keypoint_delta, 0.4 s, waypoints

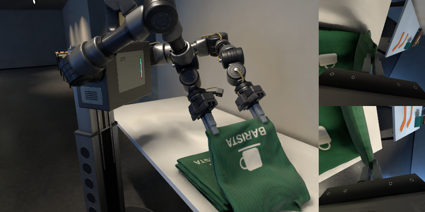R 166 310 741, 29 73 -62, 31 -69 -66, 8. L 360 310 829, 30 72 -63, 30 -69 -65, 8. Base. Camera 555, -1 28 96, 100 4 0

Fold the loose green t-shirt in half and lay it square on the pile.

R491520522499500501497506506 L490520521497508508499500503 B500500500
